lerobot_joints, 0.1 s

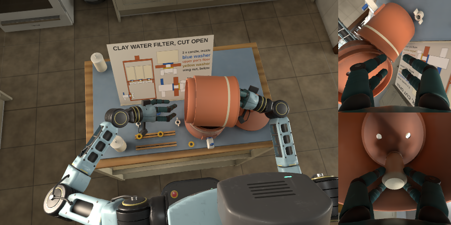R joints -4 11 0 108 108 -63 -116, 461 -76 1097, 36 91 21, -59 5 80, 34, tips 19 -25 131, 19 25 130, -19 24 131, -19 -24 131. L joints 17 59 -35 112 108 -45 -109, 448 115 1007, 23 -85 -47, 63 50 -59, 32, tips 19 24 131, 19 -24 131, -19 -24 131, -19 24 131. Torso joints 790. Base. Camera 116 150 1941, 32 -3 -95, -11 -99 0
{"right_j1.pos": -4.3, "right_j2.pos": 10.9, "right_j3.pos": 0.2, "right_j4.pos": 108.0, "right_j5.pos": 108.5, "right_j6.pos": -63.3, "right_j7.pos": -115.8, "right_grip.pos": 31, "right_thumb_x.pos": 18.9, "right_thumb_y.pos": -25.3, "right_thumb_z.pos": 130.7, "right_index_x.pos": 18.6, "right_index_y.pos": 25.2, "right_index_z.pos": 130.4, "right_middle_x.pos": -18.6, "right_middle_y.pos": 24.4, "right_middle_z.pos": 130.5, "right_ring_x.pos": -18.6, "right_ring_y.pos": -24.5, "right_ring_z.pos": 130.8, "left_j1.pos": 16.7, "left_j2.pos": 59.2, "left_j3.pos": -34.8, "left_j4.pos": 111.9, "left_j5.pos": 108.1, "left_j6.pos": -45.1, "left_j7.pos": -109.4, "left_grip.pos": 28, "left_thumb_x.pos": 19.0, "left_thumb_y.pos": 23.8, "left_thumb_z.pos": 130.6, "left_index_x.pos": 18.6, "left_index_y.pos": -24.0, "left_index_z.pos": 130.9, "left_middle_x.pos": -18.6, "left_middle_y.pos": -23.9, "left_middle_z.pos": 131.4, "left_ring_x.pos": -18.6, "left_ring_y.pos": 23.8, "left_ring_z.pos": 131.3, "t1.pos": 789.8, "forward.pos": 0.0, "left.pos": 0.0, "turn_left.pos": 0.0}

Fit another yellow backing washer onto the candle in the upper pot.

{"right_j1.pos": -4.3, "right_j2.pos": 10.8, "right_j3.pos": 0.1, "right_j4.pos": 108.1, "right_j5.pos": 108.5, "right_j6.pos": -63.1, "right_j7.pos": -115.7, "right_grip.pos": 17, "right_thumb_x.pos": 18.0, "right_thumb_y.pos": -9.9, "right_thumb_z.pos": 126.6, "right_index_x.pos": 20.6, "right_index_y.pos": -0.9, "right_index_z.pos": 120.4, "right_middle_x.pos": -16.6, "right_middle_y.pos": -0.7, "right_middle_z.pos": 120.6, "right_ring_x.pos": -16.6, "right_ring_y.pos": 0.9, "right_ring_z.pos": 120.8, "left_j1.pos": 20.7, "left_j2.pos": 60.3, "left_j3.pos": -40.8, "left_j4.pos": 112.5, "left_j5.pos": 96.2, "left_j6.pos": -51.8, "left_j7.pos": -121.3, "left_grip.pos": 28, "left_thumb_x.pos": 19.0, "left_thumb_y.pos": 23.8, "left_thumb_z.pos": 130.6, "left_index_x.pos": 18.6, "left_index_y.pos": -23.6, "left_index_z.pos": 130.6, "left_middle_x.pos": -18.6, "left_middle_y.pos": -23.7, "left_middle_z.pos": 131.1, "left_ring_x.pos": -18.6, "left_ring_y.pos": 23.7, "left_ring_z.pos": 131.0, "t1.pos": 789.3, "forward.pos": 0.0, "left.pos": -0.1, "turn_left.pos": 0.0}
